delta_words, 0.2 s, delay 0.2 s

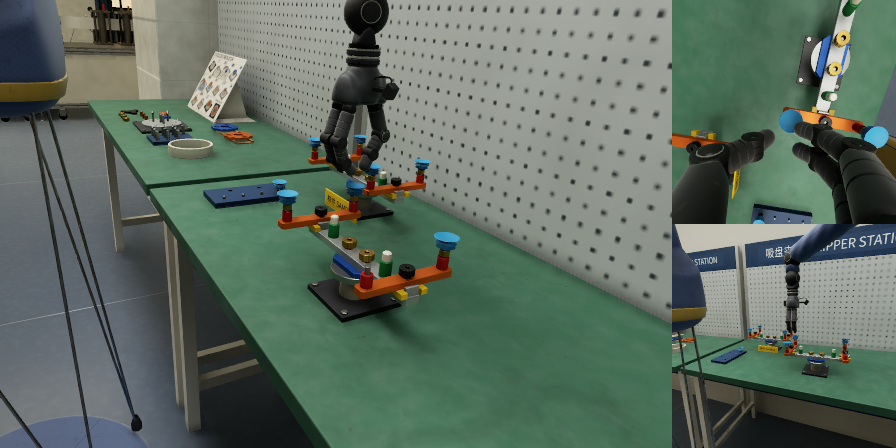R 54 248 920, 1 100 -1, -80 0 -60, 23, tips 0 -23 176, 15 22 178, -15 22 178. Base. Camera 446, 2 38 92, 100 -6 0

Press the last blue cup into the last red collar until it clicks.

R left 56 down 14 away 103 tipaway 1 ccw 3 open 1t500500500i500500500m500500500 B500500500
